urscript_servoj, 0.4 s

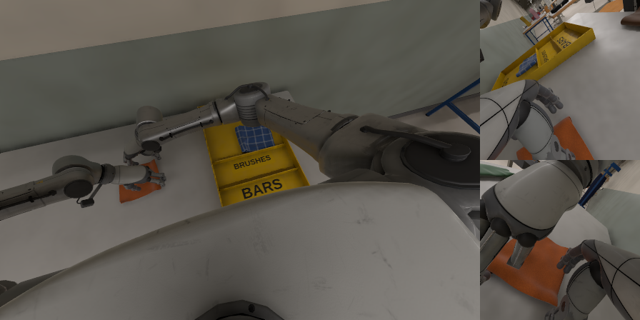R joints 66 4 -82 79 67 -43 -4, 514 267 841, 0 2 -100, -3 100 2, 75, tips 11 5 134, 26 96 135, 7 97 135, -11 43 71. L joints 42 80 -80 131 82 -31 -37, 401 265 840, 0 2 -100, -3 100 2, 76, tips 11 -5 134, 25 -97 135, 7 -97 135, -11 -43 72. Torso joints 784. Base. Camera 114 -16 1461, 41 -14 -90, -31 -95 0
servoj([1.1569, 0.0752, -1.4284, 1.3815, 1.1772, -0.7471, -0.0779]) # right
rq_move(70) # right
set_thumb([0.011, 0.005, 0.134]) # right
set_index([0.026, 0.096, 0.135]) # right
set_middle([0.007, 0.097, 0.135]) # right
set_ring([-0.011, 0.043, 0.071]) # right
servoj([0.7398, 1.3909, -1.4018, 2.2840, 1.4235, -0.5495, -0.6451]) # left
rq_move(68) # left
set_thumb([0.011, -0.005, 0.134]) # left
set_index([0.025, -0.097, 0.135]) # left
set_middle([0.007, -0.097, 0.135]) # left
set_ring([-0.011, -0.043, 0.072]) # left
set_torso([0.784])
set_base([0.000, 0.000, 0.0000])

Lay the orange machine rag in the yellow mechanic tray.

servoj([1.1705, 0.0519, -1.4207, 1.3576, 1.1877, -0.7536, -0.0801]) # right
set_index([0.026, 0.097, 0.135]) # right
set_ring([-0.011, 0.044, 0.071]) # right
servoj([0.7463, 1.4168, -1.3967, 2.2843, 1.4780, -0.5504, -0.6937]) # left
rq_move(69) # left
set_index([0.025, -0.097, 0.136]) # left
set_ring([-0.011, -0.043, 0.071]) # left
set_base([0.000, 0.000, -0.0001])
